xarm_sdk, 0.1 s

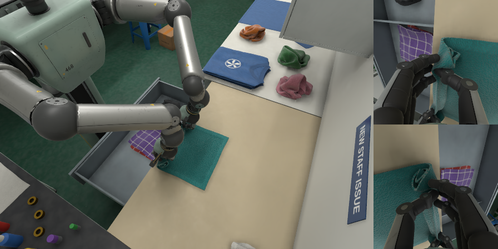R 518 -78 826, -34 3 -94, -94 -1 34, 0, tips 0 -4 142, 23 -4 142, 0 13 148, -23 1 145. L 516 99 826, -36 -2 -93, 93 0 -36, 2, tips 0 7 142, 23 -2 144, 0 -12 148, -23 -3 144. Base. Camera 832 -357 1592, -32 49 -81, 87 49 -4
right.set_servo_cartesian([517.8, -78.2, 826.4, 160.0, 1.8, -90.1])
right.set_gripper_position(0)
right.move_thumb(0.0, -3.6, 141.7)
right.move_index(23.0, -3.7, 142.1)
right.move_middle(0.0, 12.8, 148.1)
right.move_ring(-23.0, 1.0, 144.6)
left.set_servo_cartesian([516.4, 98.5, 826.3, -159.1, 1.4, 90.4])
left.set_gripper_position(11)
left.move_thumb(0.0, 7.3, 141.8)
left.move_index(23.0, -1.8, 143.6)
left.move_middle(0.0, -12.0, 147.7)
left.move_ring(-23.0, -2.7, 144.5)
base.move(0.0, 0.0, 0.0)

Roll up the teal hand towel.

right.set_servo_cartesian([523.8, -78.5, 825.1, 156.7, 1.3, -90.2])
right.move_thumb(0.0, 11.4, 132.7)
right.move_index(23.0, -5.4, 140.5)
right.move_middle(0.0, -5.8, 140.5)
right.move_ring(-23.0, -6.0, 141.2)
left.set_servo_cartesian([522.2, 99.4, 825.0, -156.1, 1.0, 90.4])
left.set_gripper_position(0)
left.move_thumb(0.0, -8.0, 132.9)
left.move_index(23.0, 3.9, 140.8)
left.move_middle(0.0, 5.3, 140.4)
left.move_ring(-23.0, 3.7, 141.0)
base.move(-0.1, 0.0, 0.0)
